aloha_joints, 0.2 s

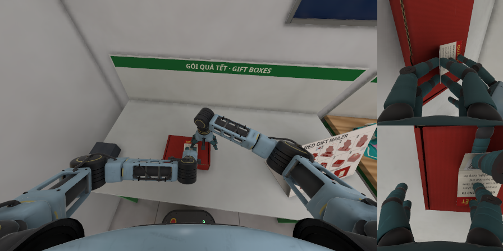R joints 50 20 -70 83 50 -93 -27, 472 -84 100, 1 -9 -100, 11 99 -9, 112, tips 19 -66 131, 19 66 131, -19 66 131, -19 -66 131. L joints 44 21 -92 110 3 -85 -93, 409 -11 109, 63 -7 -77, 77 -9 63, 0, tips 18 5 130, 19 -7 130, -19 -5 130, -19 7 130. Torso joints 817. Base. Head 0 52. Camera 129 0 710, 61 0 -79, 0 -100 0
[0.765, 0.366, -1.614, 1.922, 0.060, -1.484, -1.619, 0.00, 0.018, 0.005, 0.130, 0.019, -0.007, 0.130, -0.019, -0.005, 0.130, -0.019, 0.007, 0.130, 0.880, 0.351, -1.224, 1.448, 0.870, -1.623, -0.474, 1.00, 0.019, -0.066, 0.131, 0.019, 0.066, 0.131, -0.019, 0.066, 0.131, -0.019, -0.066, 0.131, 0.817, 0.000, 0.000, 0.000, 0.000, 0.907]

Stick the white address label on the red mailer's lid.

[0.766, 0.366, -1.610, 1.919, 0.069, -1.482, -1.622, 0.00, 0.018, -0.002, 0.127, 0.019, 0.002, 0.126, -0.019, 0.005, 0.125, -0.019, -0.005, 0.124, 0.868, 0.343, -1.233, 1.424, 0.858, -1.598, -0.480, 1.00, 0.019, -0.066, 0.131, 0.019, 0.067, 0.132, -0.019, 0.067, 0.131, -0.019, -0.067, 0.131, 0.817, 0.000, 0.000, 0.000, -0.002, 0.907]
